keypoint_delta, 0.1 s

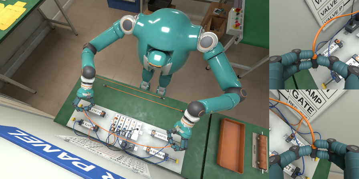R -342 714 177, -29 60 -75, -78 -60 -19, 5, tips 0 -13 130, 12 8 130, -12 11 131. L 159 716 -13, -37 66 -65, -47 47 75, 6, tips 0 13 130, 12 -9 131, -12 -10 131. Base. Camera 955, -5 92 39, 100 5 0

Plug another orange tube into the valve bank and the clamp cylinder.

R534508476488473483496479490t500505497i500496498m500495497 L509505483500478478498483489t500494496i500505497m500506497
